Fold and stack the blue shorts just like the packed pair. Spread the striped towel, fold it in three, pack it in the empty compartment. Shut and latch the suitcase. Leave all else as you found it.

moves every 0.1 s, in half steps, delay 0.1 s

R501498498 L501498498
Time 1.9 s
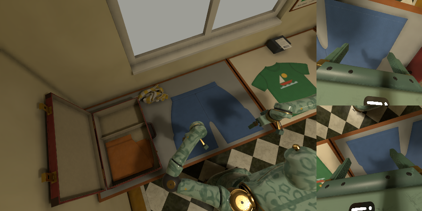C566 R635731324499600500405499467110e706681337 L538751305500600500406500466110e503711244

B500502499
B499506495
B497511490
B496517485
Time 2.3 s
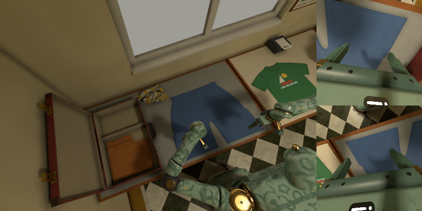C566 R635731324499600500405499468110e706681336 L537751306500600499406500467110e502711245

B495523480
R498500499 L498500499 B494529475
B493534470
B492539467
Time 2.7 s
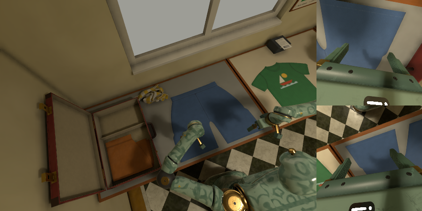C566 R633731319499600500403499474110e705681328 L534751307500600499404500473110e496711248

B492544463
B491548459
B491550456
B490553454
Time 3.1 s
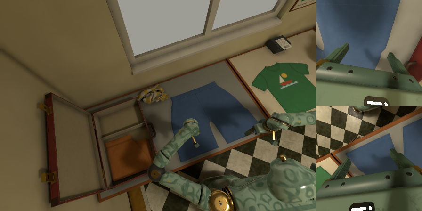C566 R628731310499600500401499485110e700681312 L528751310500600499401500484110e484711255

B490556452
B489558450
B489560449
B489560448
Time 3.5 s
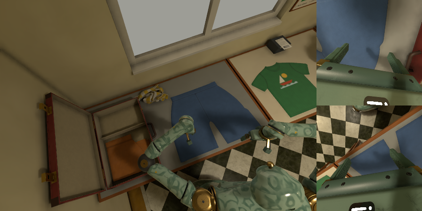C566 R620731301499600500400499500110e693681292 L522751314500600499400500499110e471711267

B489561448
B489560449
B489559449
B490557451
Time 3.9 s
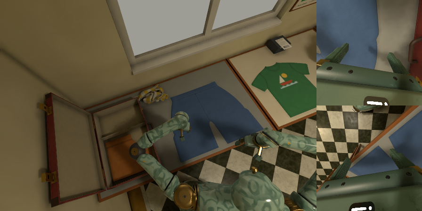C566 R611731291499600500401499515110e681681272 L516751320500600499401500514110e458711281

B490555453
B490553455
B491549458
B492545461
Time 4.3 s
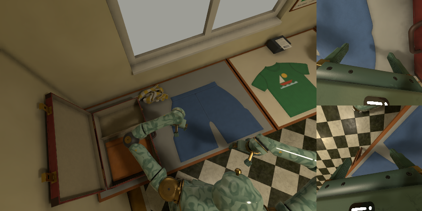C566 R601731285499600500404499529110e668681255 L511751326500600499404500528110e448711295

B492541465
B492536469
B493531473
B495526477
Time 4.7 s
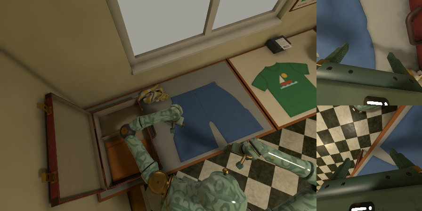C566 R593731281500600501408499538110e656681244 L508751331500600499407500537110e442711307

B496520482
B497514488
B498508493
hold
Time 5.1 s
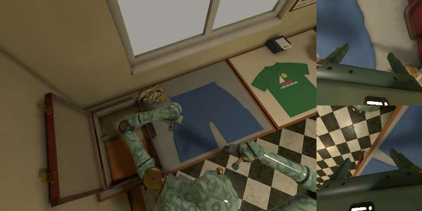C566 R590731279500600501410499543110e650681239 L507751333500600499409500542110e439711314

hold
hold
hold
R484500501500496500460 L503498510502496499460
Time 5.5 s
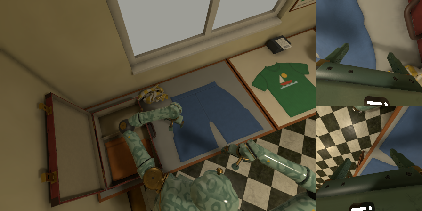C566 R590731279499600501410499543110e649681238 L507751333500600499409500542110e439711314

R465500502500490500460 L509498523504492499460
R445502505500484500460 L512500536508488498460
R431506507500480500484 L513500546510486499484
R421512506500478500500 L516498556512482499500
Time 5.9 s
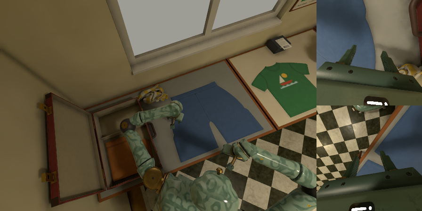C566 R582731280500600500406500535054e645680243 L509751339500600503407499536057e441711315

R416516505500476500500 L517498560513480496500
R417520507501474502500 L517500560513480496500
R421524506501474502500 L515500560513478496500
R424528505500474500500 L513498561514478498500
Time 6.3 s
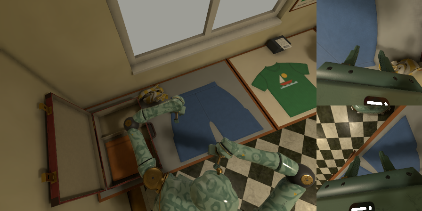C566 R564735282500600500402500518054e633680255 L512751352501599512402498522054e446712318

R428530502500474500500 L511498559514480498500
R430532501501474502500 L510498557513480496500
R434536500501472502500 L510500555513478496500
R440538501501472502500 L508500556514478498500
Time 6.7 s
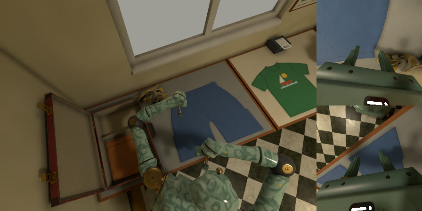C566 R549742283500600500400500498054e619683263 L515751365500598521400499506054e451712321

R442538500500474500500 L505500555514480498500
R445540497500478500500 L503506553514482498500
R449544496502480501500 L501514554515482500500
R453554497502482501500 L500534552513482501500
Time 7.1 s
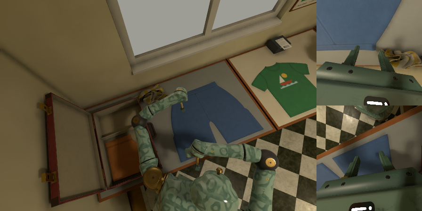C566 R537751283501600500402501480054e608687269 L516753376497595530400500492054e456713323

R457562496501482502500 L500552550513482501500
R463562494501484502500 L498562544513486501500
R469560494500486500500 L496560538511488501500
R476548496500490500500 L498550530509490502500
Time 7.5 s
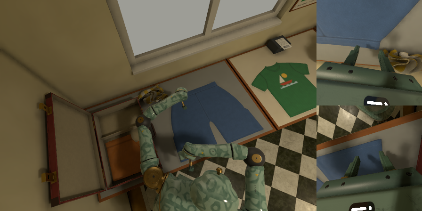C566 R528764282500600500405500468054e599694273 L515764387492593537402500480054e461719324

R484534496501492502500 L498536521506492500500
R493518498 L499520511
hold
hold
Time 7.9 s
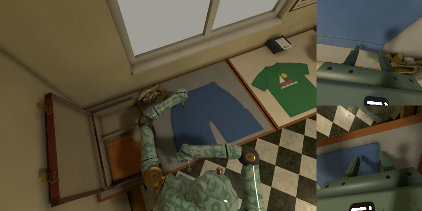C566 R525770282500600500407500464054e595699274 L515771391490591539403500475054e464723324

hold
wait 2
R499498498 L499496498
R499498496
hold
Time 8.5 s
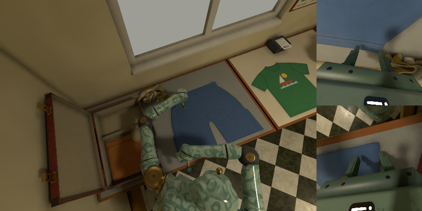C566 R525770282500600500407500464054e595699274 L515770391490591539403500475054e464723324

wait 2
R502502499 L499502498
R502508499 L501506498
R502514501e499514502 L502512499
R502518501e499516502 L502516499
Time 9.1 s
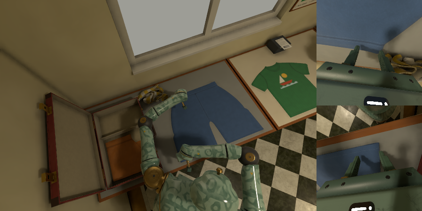C566 R526771282500600500407500464054e595699274 L515771391490591539403500475054e464723324

R504518501e501516502 L500516500
R504518499 L500514500
R504516499 L502512499501500502500
R502510501 L502510499
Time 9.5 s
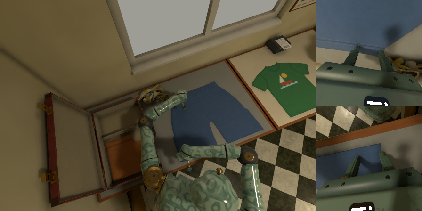C566 R526775282500600500407500464054e595703274 L515774391490591539403500475054e465725324

R502508501
hold
hold
R509506504500500500497 L507504502500500500497
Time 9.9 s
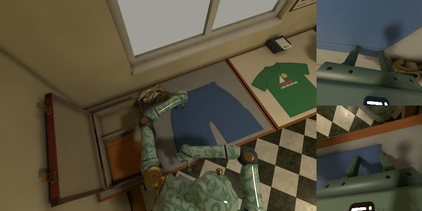C566 R526776282500600500407500464054e595703274 L515775391489591540403500475054e465725324

R516504506 L514504504
R519504507500500500497 L518504505500500500497
R517504508 L518504505
R514504506500500500497 L516504506500500500497
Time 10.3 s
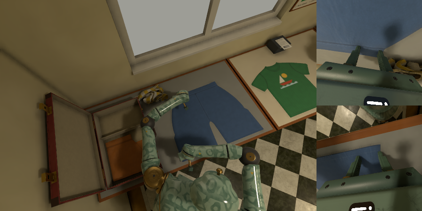C566 R529776283500600501407500464047e597702274 L518775392489591540403499475049e467725324

R514504504 L514504504
R512504505500500500497 L509504504499500498497
L507504502
R504504501498500501497 L504504501500500500497
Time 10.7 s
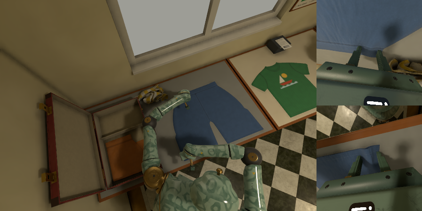C566 R531776284500600501407500463041e600702274 L520775393489591540403500475043e470725325

hold
R502504499500500500497 L502504501500500500497
hold
R500504500500500500497 L500504500499500498497
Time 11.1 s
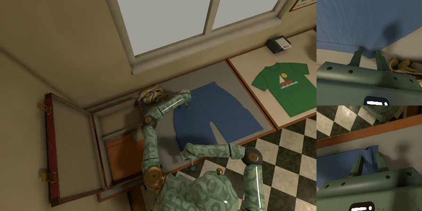C566 R532776284500600501407500463035e600702274 L520775393489591540403499475037e471725325

hold
R500504500500500500497 L498504501500500500497
R500504500500500500490 L500504500500500500490
R499504498498500501490 L500504500500500500490
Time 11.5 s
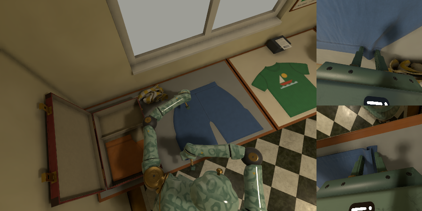C566 R532776284500600501407501464023e600702274 L521775393489591540403500475025e471725325

R499504498498500501490 L500504500500500500490
R499504498500500500490 L498504501500500500490
R499504498500500500493 L498504501498500501492
R498504499498500501493 L498504501498500501494
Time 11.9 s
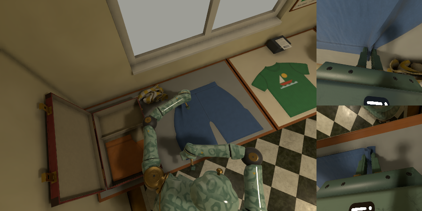C566 R532776284500600501407501464011e600702274 L521775393490591540403500475007e471725325

R498504499498500501494 L500504500500500500500
R498504499500500500495
R499504498500500500495
hold
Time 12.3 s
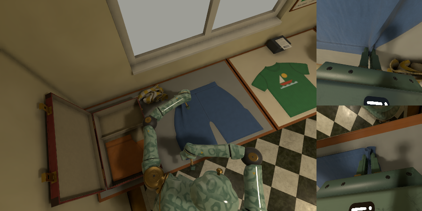C566 R532776284501600500407501464010e600702274 L521775393489591540403500475007e471725325

R499502498
R502496499499502502500 L498500501498502501500
R504486501 L500494500499502502500
R507472502497504505500 L502486501499504504500
R511460503496506507500 L503478503498506507500
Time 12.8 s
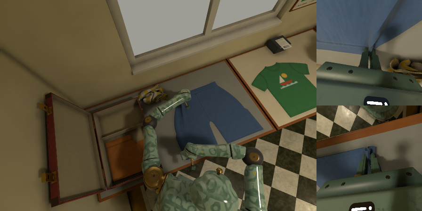C566 R532774284499600500407499465010e601702274 L521775393489591539403499476007e471725325

R516454504496508509500 L505474503498506507500
R518452505496508509500 L509472502498508509500
R519452507497506511500 L509472502498508509500
R521452508497506511500 L509474502497508511500
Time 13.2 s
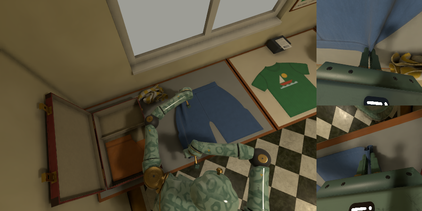C566 R535765285493600498405492470010e608698272 L522770393486591538402494480006e474722326

R526454509495508512500 L509474504497506511500
R526456509496508514500 L510474505497506511500
R528458511496508514500 L511476503497508511500
R530458510498508513500 L513476502499508511500
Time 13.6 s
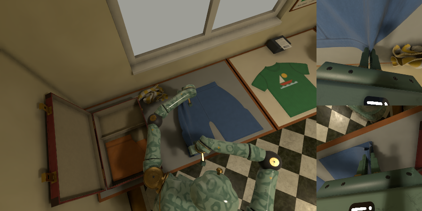C566 R540755287483598496405483475010e618696269 L524765394481591537402486486006e480719326

R530462510497506511500 L514478504499506511500
R527468509496506509500 L511480503499506511500
R522474510498504509500 L509484504498504509500
R516482506498504507500 L505490503500504506500
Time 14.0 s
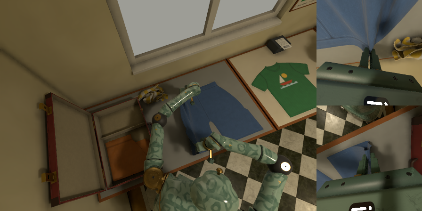C566 R547748290474596495406474480010e627696264 L527760395476590536403478491006e487717326

R509490502499502502500
hold
L499498498
hold
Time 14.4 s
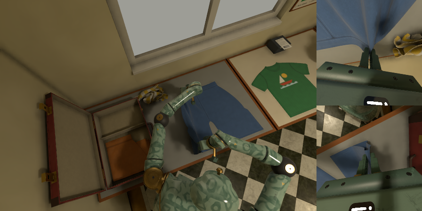C566 R549745291471596494406471482010e629696263 L528759396474589537403475493006e489716326

hold
hold
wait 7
B501499501
B502496502
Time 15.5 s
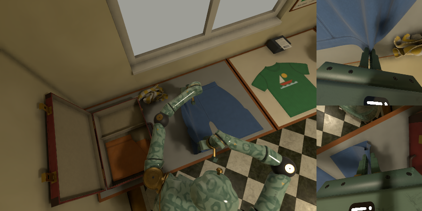C566 R549745291471596494406471482010e629696263 L528759395474589537403475493006e489716326

L500498500 B503494503
B504492503
B506490504
B507488506
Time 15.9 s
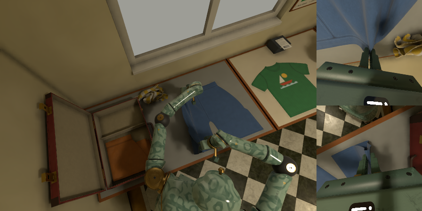C566 R551745291472596494406471481010e631696264 L529759396474589536403475492006e491716326

B509485507
B510483508
B510482509
B511480509
